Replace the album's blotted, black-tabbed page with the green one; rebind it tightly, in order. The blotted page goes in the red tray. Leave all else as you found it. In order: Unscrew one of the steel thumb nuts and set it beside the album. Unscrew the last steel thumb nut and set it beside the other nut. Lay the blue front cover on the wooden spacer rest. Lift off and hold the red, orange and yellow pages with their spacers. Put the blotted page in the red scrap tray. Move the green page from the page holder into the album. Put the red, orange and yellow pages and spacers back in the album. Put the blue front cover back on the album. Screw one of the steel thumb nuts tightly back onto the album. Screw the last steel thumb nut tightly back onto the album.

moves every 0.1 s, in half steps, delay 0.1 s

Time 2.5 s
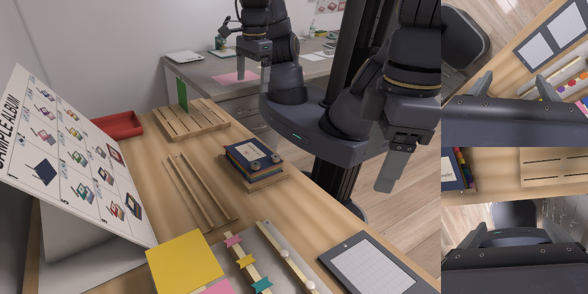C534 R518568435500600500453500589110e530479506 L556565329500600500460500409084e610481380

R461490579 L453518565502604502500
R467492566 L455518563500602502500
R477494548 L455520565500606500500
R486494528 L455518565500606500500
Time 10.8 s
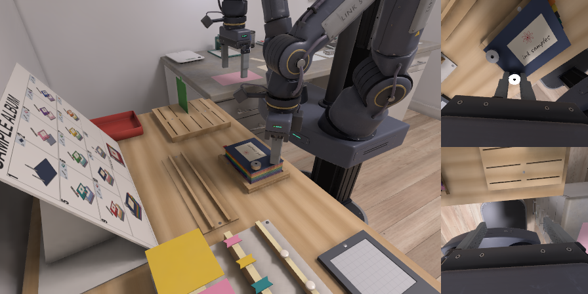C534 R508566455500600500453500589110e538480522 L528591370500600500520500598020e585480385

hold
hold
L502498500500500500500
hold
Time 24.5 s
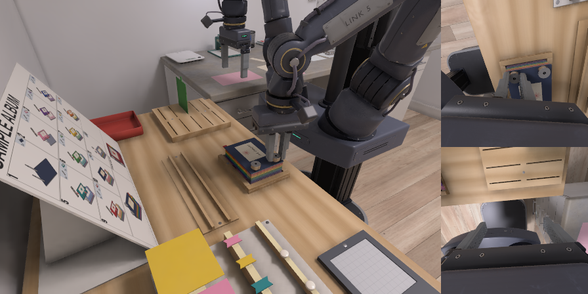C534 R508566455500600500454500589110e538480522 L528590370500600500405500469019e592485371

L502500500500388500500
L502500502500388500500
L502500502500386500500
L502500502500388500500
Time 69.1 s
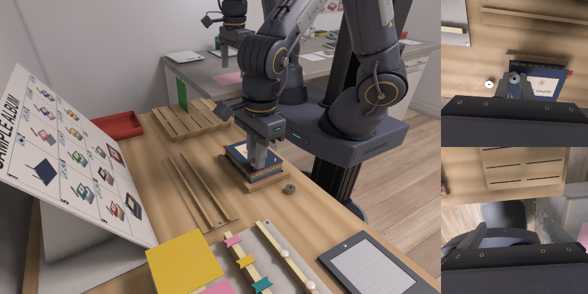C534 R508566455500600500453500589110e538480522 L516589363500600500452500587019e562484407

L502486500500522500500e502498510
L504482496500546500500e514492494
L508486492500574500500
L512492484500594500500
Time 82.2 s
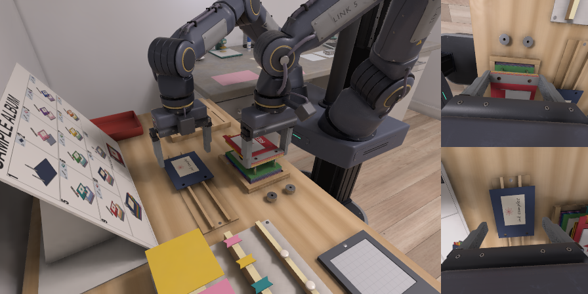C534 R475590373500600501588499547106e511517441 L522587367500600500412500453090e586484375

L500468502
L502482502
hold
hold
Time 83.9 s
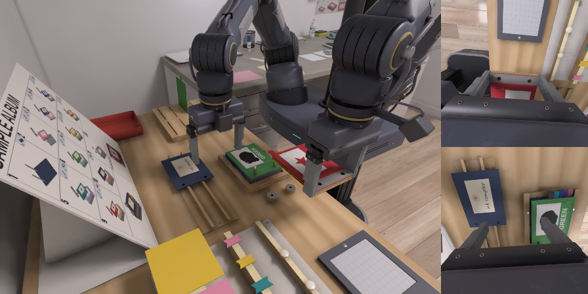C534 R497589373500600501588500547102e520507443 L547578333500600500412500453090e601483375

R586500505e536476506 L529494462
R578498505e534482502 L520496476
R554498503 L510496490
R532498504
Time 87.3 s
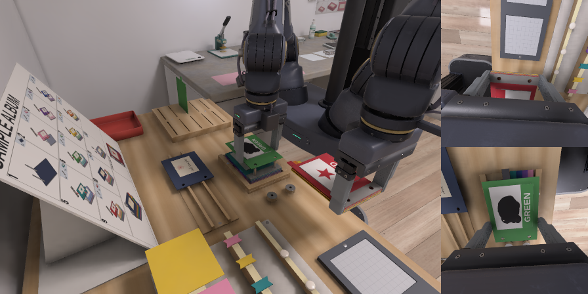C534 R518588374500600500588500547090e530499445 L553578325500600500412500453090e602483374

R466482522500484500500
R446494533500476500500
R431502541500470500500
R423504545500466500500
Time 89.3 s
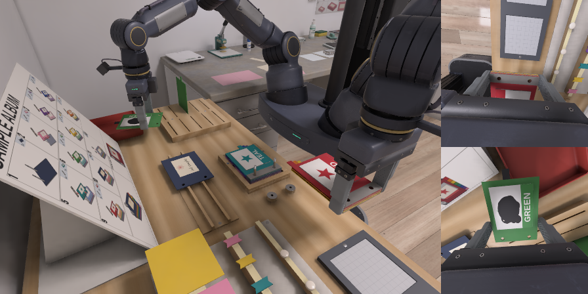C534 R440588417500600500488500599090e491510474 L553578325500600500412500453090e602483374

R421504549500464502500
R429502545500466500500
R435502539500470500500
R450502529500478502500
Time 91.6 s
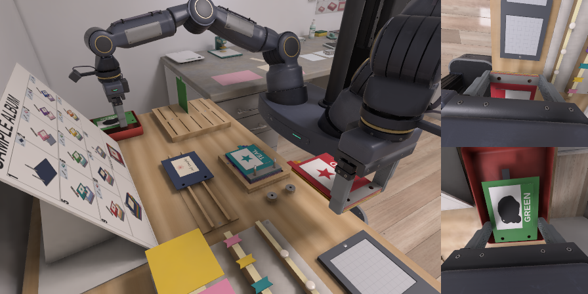C534 R416595431500600500453500588090e480526476 L553578325500600500412500453090e602483374

R502524502
R500516502500500500510
R500508502500500500507
hold
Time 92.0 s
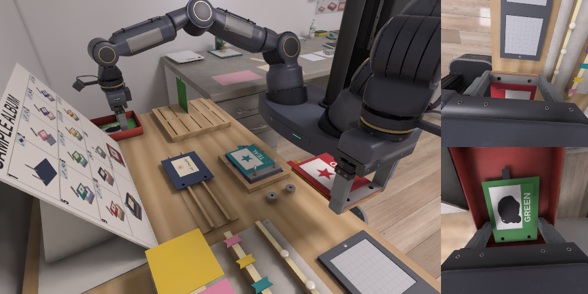C534 R417601431500600500453500588090e480528476 L553578325500600500412500453090e602483374

hold
hold
hold
hold
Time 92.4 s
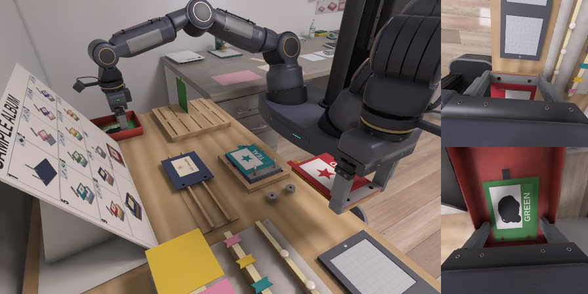C534 R417602431500600500453500588097e479528476 L553578325500600500412500453090e602483374

R502498502
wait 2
R502486502
R502470502
R502446502
R504428504500500500512
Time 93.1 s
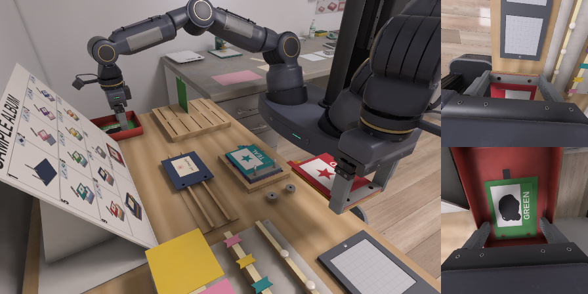C534 R417599431500600500453500588097e480527476 L553578325500600500412500453090e602483374

R518426512498500504500e518452530
R534430522494500510500
R550436535490500516500
R563444541490500520500
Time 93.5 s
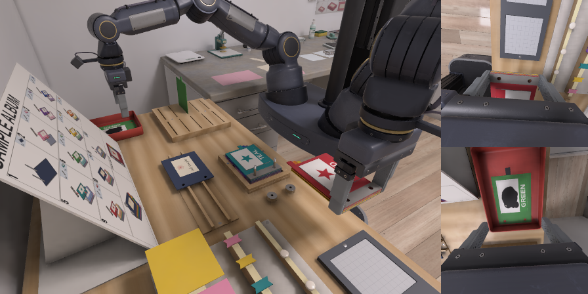C534 R420584433496600498453500588109e484516482 L553578325500600500412500453090e602483374

R569446545488500520500
R573446547488500520500
R577448549488500522500
R579456549488498522500
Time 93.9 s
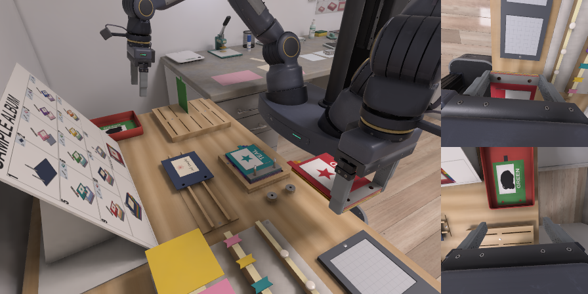C534 R434572442480597489453500588109e501494501 L553578325500600500412500453090e602483374

R583464551486498524500
R587474551486500524500
R589484549486500524500
R589494547486500524500
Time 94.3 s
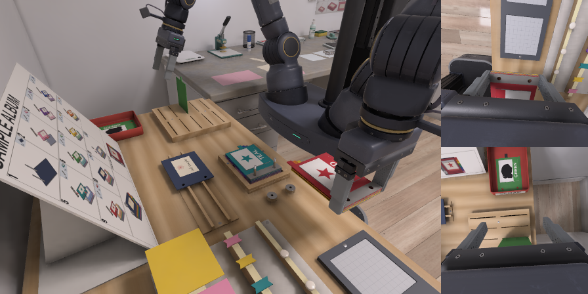C534 R451564453463591480453500588109e524482517 L553578325500600500412500453090e602483374

R579512543488500524500
R565530537488500524500
R540538523490500518500
R518538510494500512500
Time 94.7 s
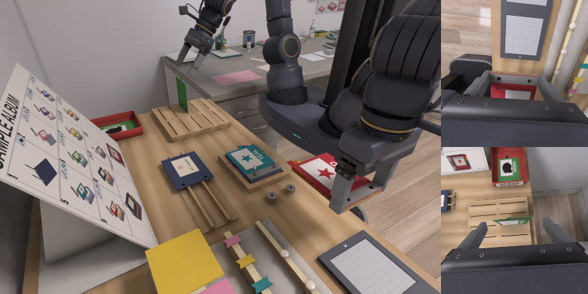C534 R467566462446580472453499588109e545480527 L553578325500600500412500453090e602483374

R504536502496500508500
R502536502496500506500
R502534502496500506500
R500530500496500506500
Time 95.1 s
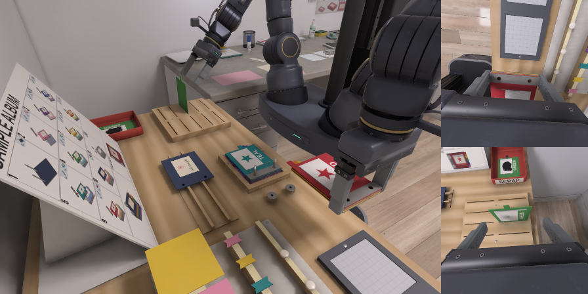C534 R470575463441574469453500588109e543480526 L553578325500600500412500453090e602483374

R500520498496500504500
R500508500
hold
hold
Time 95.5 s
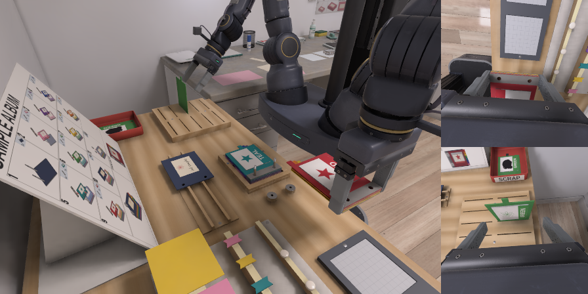C534 R470579462439572467453500588109e538480525 L553578325500600500412500453090e602483374

R500500500
R498506494
R494516488
R484526484
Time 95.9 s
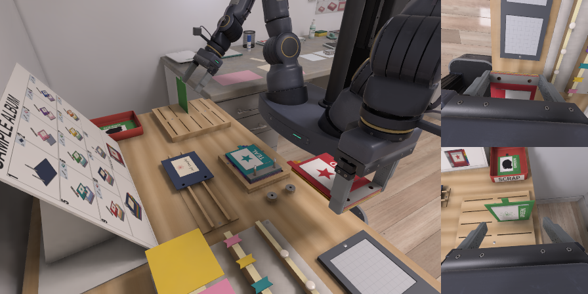C534 R469580462439572467453500588109e537480524 L553578325500600500412500453090e602483374

R476532482
R480526486
R488516492
R494506498
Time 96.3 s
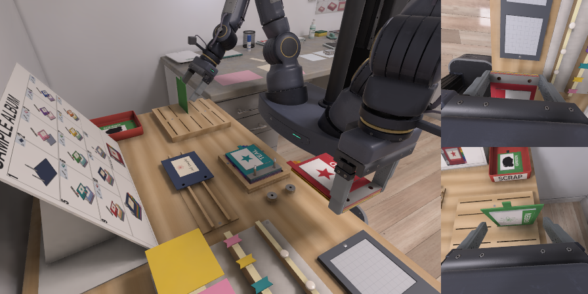C534 R465586458439572467453500588109e525483520 L553578325500600500412500453090e602483374

hold
hold
R502500500500500502476
hold
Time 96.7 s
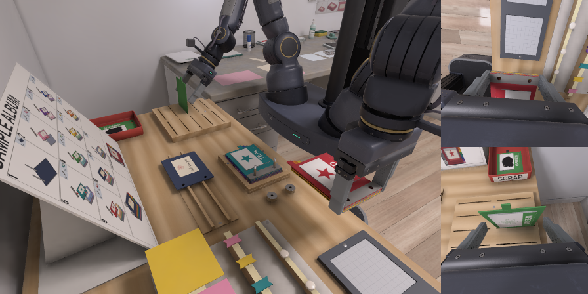C534 R464587458439572467453500588109e523483519 L553578325500600500412500453090e602483374

R502500502500500500500
hold
hold
hold
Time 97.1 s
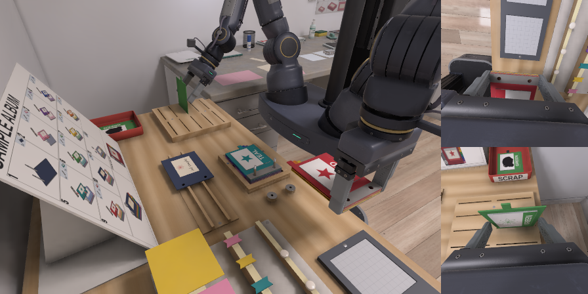C534 R464587458438572467453500588089e523483519 L553578325500600500412500453090e602483374

R502498502500500500495
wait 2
R500488502
R500474502
R502458502
R502446500
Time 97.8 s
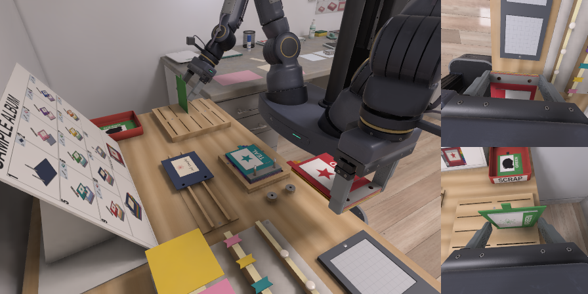C534 R464585458439572467453500588089e526482520 L553578325500600500412500453090e602483374

R502440498500502498500
R504438496498504496500
R510450488496508490500
R522474474494514480500
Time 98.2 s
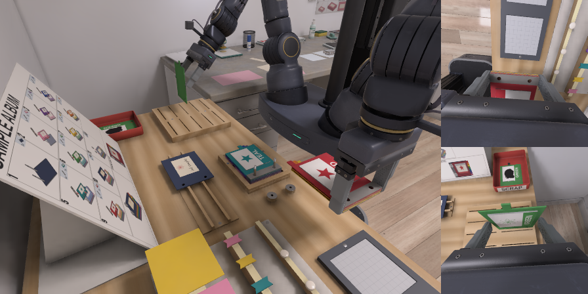C534 R464573457439572468454501589089e537480524 L553578325500600500412500453090e602483374

R531500458492520470500
R537514449490526464500
R539518447487528460500
R543518445487528460500
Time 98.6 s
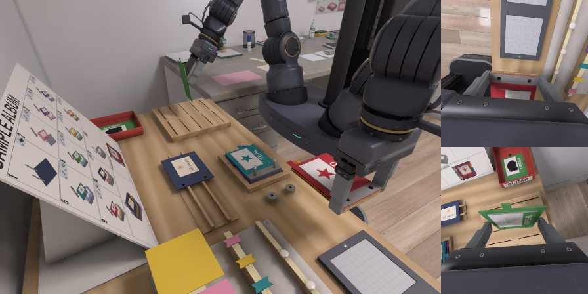C534 R470571449450581471469514594089e534480522 L553578325500600500412500453090e602483374

R543516443487530460500
R543516443487530460500
R541516443487528460500
R541516441487528460500
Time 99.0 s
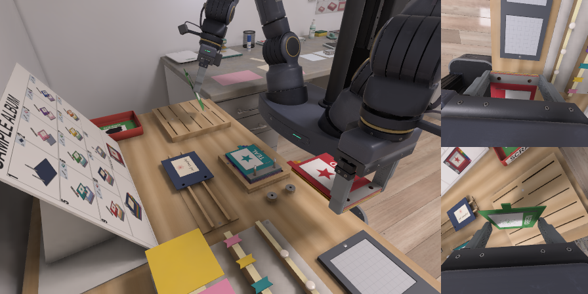C534 R479575437469591473497528596089e525481514 L553578325500600500412500453090e602483374

R541516443487528460500
R541514443485530460500
R541514441485530460500
R541512441487528462500e458522473
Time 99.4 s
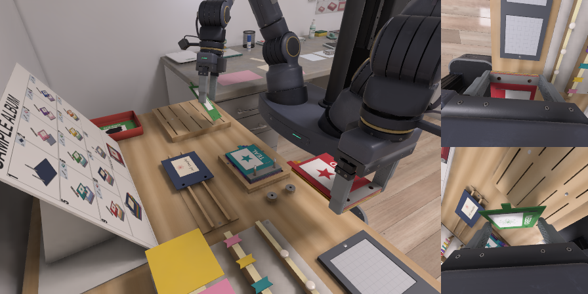C534 R488578424491594468527533590089e517484507 L553578325500600500412500453090e602483374

R541512443487528462500
R541512443487528460500
R539510441487528462500
R539510439485530460500
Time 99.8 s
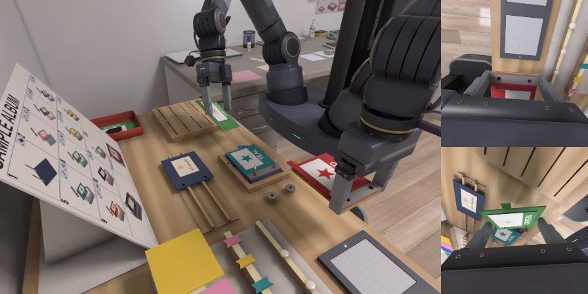C534 R497581411511591460555528579089e508489500 L553578325500600500412500453090e602483374

R539510439485530460500
R537510441487530460500
R535508446488528464500
R533506448488526466500
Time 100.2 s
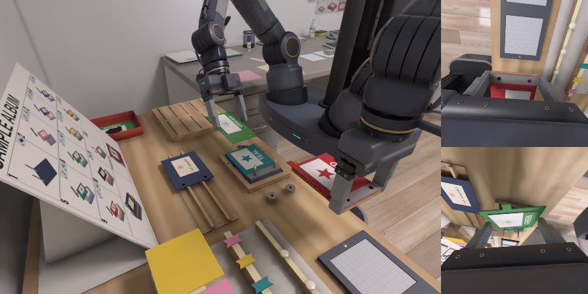C534 R505584398526581448577515562089e501495494 L553578325500600500412500453090e602483374

R527504458490520472500
R518502474494514482500
R510502488496508490500
hold
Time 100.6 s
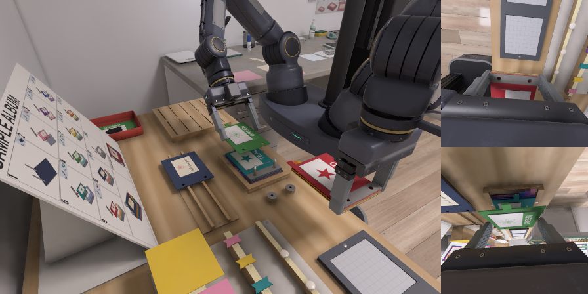C534 R510585388533571438588501548089e495500490 L553578325500600500412500453090e602483374

hold
hold
R506498492498500500500
R512500480
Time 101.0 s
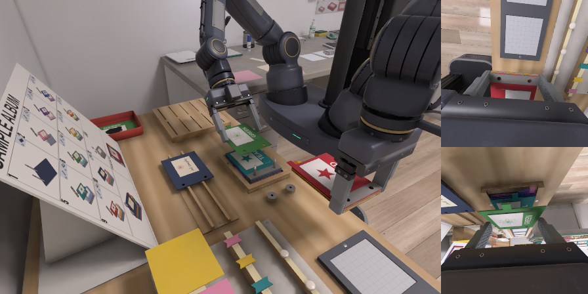C534 R511585388533570437588500547089e494501490 L553578325500600500412500453090e602483374

R520502466496500498500
R523504460
R520502466496500498500
R514502480
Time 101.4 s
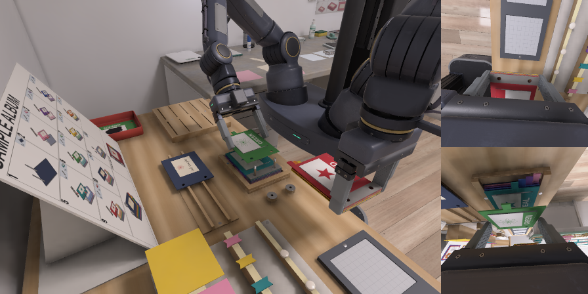C534 R515586380534568435588500547089e493503484 L553578325500600500412500453090e602483374

R506504492
R502510498
R500514502
R500518504
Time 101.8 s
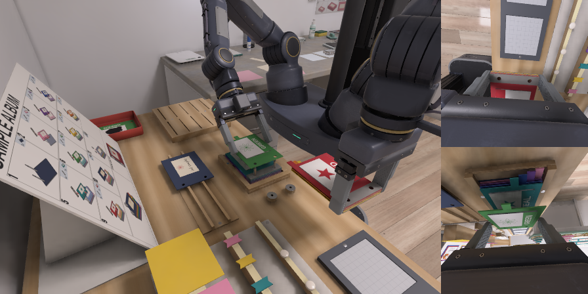C534 R516588378534568435588500547089e493505481 L553578325500600500412500453090e602483374

R502520504
R502524502
R500522502
R500518502
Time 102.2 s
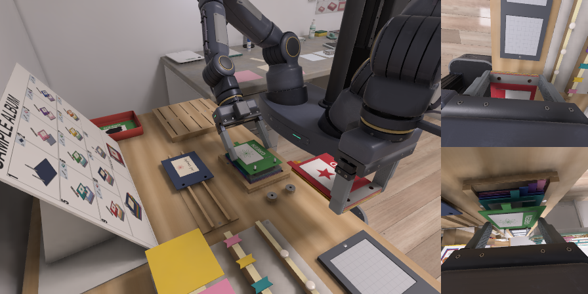C534 R516593378535568435588500547089e491507480 L553578325500600500412500453090e602483374

R500508502
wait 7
R500500502500500500514
hold
hold
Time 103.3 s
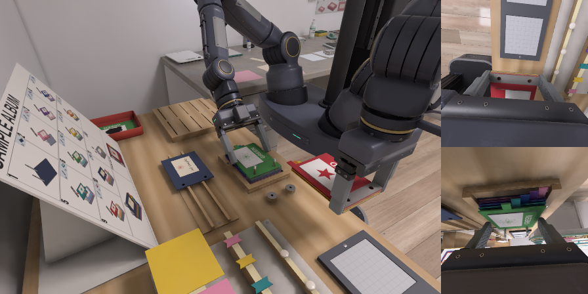C534 R516595378535568435588500547089e490509479 L553578325500600500412500453090e602483374

R500498502
hold
hold
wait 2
R498486506e496500512
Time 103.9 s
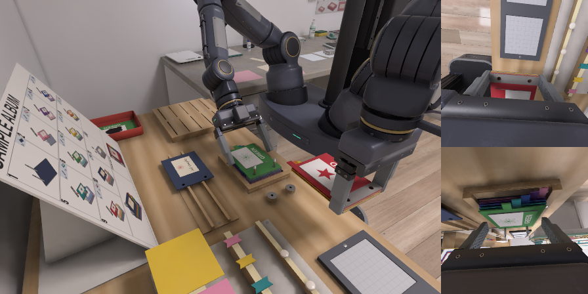C534 R516595378535568435588500547103e490509479 L553578325500600500412500453090e602483374

R496474510500500500503e500490518
R492460514e514474520
R486454514504498502500e524466518
R472468506512498508500
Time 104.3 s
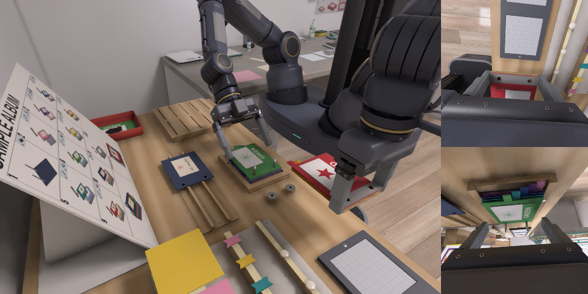C534 R515590379535568435588500547103e491506482 L553578325500600500412500453090e602483374

R458488497522500512500
R444502489532500516500 L494498510
R432504487536500520500 L486500520
R426504485540500523500 L475502538
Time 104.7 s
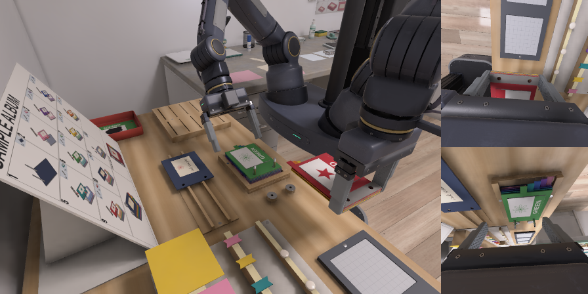C534 R506586379529579447588499548106e499500477 L552578325500600500412500453090e602483374

R424504487540500523500 L463502555
R424504487540500523500 L453502569
R424504487540502523500 L447504577
R430502487538502521500 L443506581
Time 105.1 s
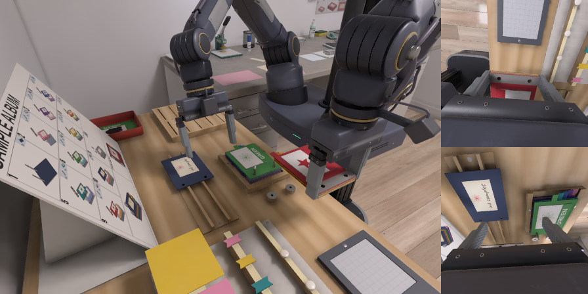C534 R489587375515595473588500548106e506503460 L545579335500600500412500453090e601483375

R440502489534500520500 L445506581
R456502495524500514500 L445504581
R474500498514500510500 L445504581
R488498500506500504500 L451504575e462500507
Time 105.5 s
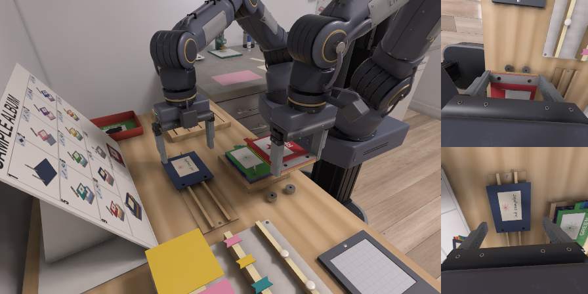C534 R477588373502600497588500547106e509515444 L532580352500600500412500453090e597483376

R496500500502500502500 L457502563
R500500502 L469502544
L482500526
R502498502 L494498514
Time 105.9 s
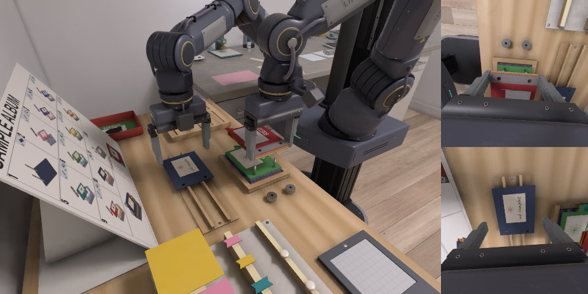C534 R475588372500600500588500547106e510517442 L523581365500600500412500453090e590483377

hold
hold
L500498502
L500500502
L500512502
